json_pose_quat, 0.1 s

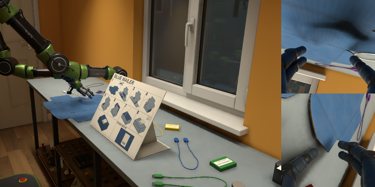R 699 -168 38, 36 63 -69, 35 60 72, 39, tips 0 -29 145, 12 27 147, -12 27 146. L 595 69 41, 67 -7 -73, -8 98 -17, 85, tips 0 52 146, 12 -50 147, -12 -50 147. Base. Camera -60 -1471 533, 56 78 -28, 82 -57 2
{"right": {"position": [0.699, -0.168, 0.038], "rotation": [0.100, 0.238, 0.888, 0.380], "gripper": 0.039, "thumb": [0.000, -0.029, 0.145], "index": [0.012, 0.027, 0.147], "middle": [-0.012, 0.027, 0.146]}, "left": {"position": [0.595, 0.069, 0.041], "rotation": [0.358, -0.069, 0.929, -0.065], "gripper": 0.085, "thumb": [0.000, 0.052, 0.146], "index": [0.012, -0.050, 0.147], "middle": [-0.012, -0.050, 0.147]}, "base": [0.000, 0.000, 0.000]}

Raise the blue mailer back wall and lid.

{"right": {"position": [0.700, -0.168, 0.037], "index": [0.012, 0.028, 0.147], "middle": [-0.012, 0.028, 0.146]}, "left": {"position": [0.577, 0.083, 0.027], "rotation": [0.360, -0.071, 0.927, -0.076], "gripper": 0.086, "index": [0.012, -0.050, 0.146], "middle": [-0.012, -0.051, 0.147]}}
